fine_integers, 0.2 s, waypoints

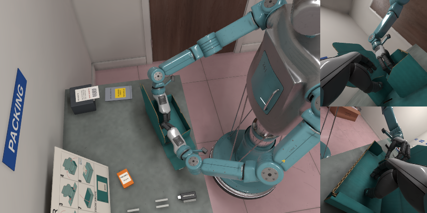R 538 -71 18, 6 1 -100, -13 99 0, 40, tips 15 19 125, 21 73 126, 4 75 125. L 542 44 64, 30 -64 -71, -31 64 -70, 41, tips 15 -19 124, 21 -75 125, 4 -75 125. Base. Camera 647 650 1211, -7 -55 -84, -99 16 -2
53816,-7063,1817,-2014,30764,135,4014,1527,1886,12484,2094,7281,12569,431,7520,12503,54157,4362,6372,-6140,26923,-11109,4106,1492,-1873,12390,2088,-7462,12520,434,-7495,12496,0,0,0

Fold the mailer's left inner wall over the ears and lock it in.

53822,-7302,564,-1949,30755,-88,4585,1363,1755,12428,2094,8281,12669,425,7540,12484,55660,2874,6272,-6584,26710,-11023,4085,1492,-1873,12490,2079,-7441,12516,438,-7420,12496,1,12,2
